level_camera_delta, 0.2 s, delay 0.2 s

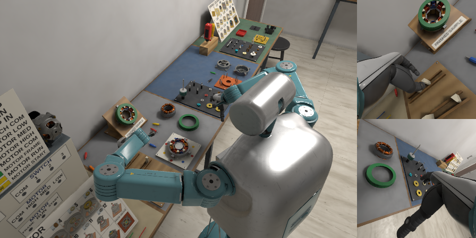R 203 939 980, 0 100 0, -25 0 97, 96, tips 15 -32 111, 21 125 112, 4 125 112. L -239 992 740, 0 100 0, 85 0 -53, 13, tips 15 -27 125, 16 -66 125, 6 -43 74. Base. Camera 1062, 0 71 70, 100 0 0

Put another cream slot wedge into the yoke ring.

R500500500t500500500i500500500m500500500 L500523500500499500492t500494500i500505500m500500500 B500500500
